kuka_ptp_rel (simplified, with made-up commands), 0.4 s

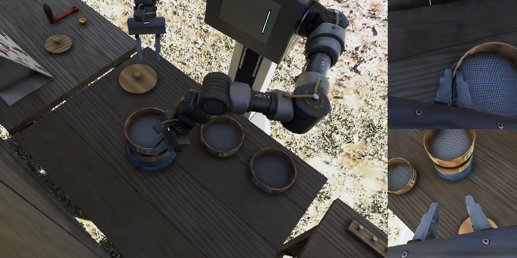R joints 116 39 -87 127 -69 4 -42, 497 -133 1059, 38 39 -84, 72 -70 0, 44. L joints 93 18 -82 80 -69 -15 -64, 694 63 955, 48 -30 -82, -53 -85 0, 5. Torso joints 644. Camera 985 360 1763, -45 -27 -85, -61 79 7

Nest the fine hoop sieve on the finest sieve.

L: PTP_REL {A1 -0.87, A2 0.30, A3 -0.27, A4 0.38, A5 0.75, A6 -0.61, A7 -0.29}
L: GRIP(0.0)
